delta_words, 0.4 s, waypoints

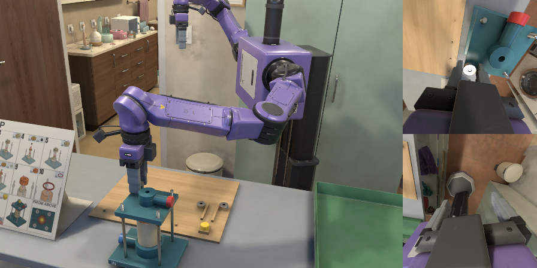R -79 277 1538, 0 100 0, -17 0 98, 94. L -147 497 788, 0 100 0, -22 0 -98, 33. Base. Camera 676, 1 41 91, 100 -3 0

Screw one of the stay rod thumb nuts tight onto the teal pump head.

R right 0 L up 3 ccw 36 B500500500
